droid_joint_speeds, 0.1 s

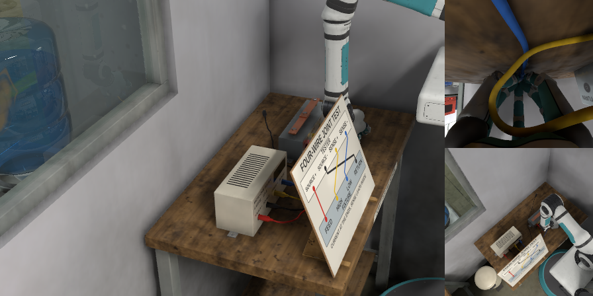R joints 5 67 115 92 -46 -25, 397 -208 22, -11 -71 -69, 37 -67 64, 3, tips 0 -10 146, 16 3 148, 5 8 145, -6 7 145, -9 -3 146. Torso joints 834. Base. Camera -12 1611 1069, 38 -77 -51, -91 -42 -5

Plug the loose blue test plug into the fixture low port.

[-0.02, -0.17, 0.11, 0.08, 0.00, -0.08, 1.00, 0.000, 0.000, 0.000, 0.000, 0.000, 0.000, 0.006, 0.019, 0.014, 0.000, 0.000, 0.000, 0.000, 0.000, 0.000, 0.001, 0.000, 0.000, 0.00]
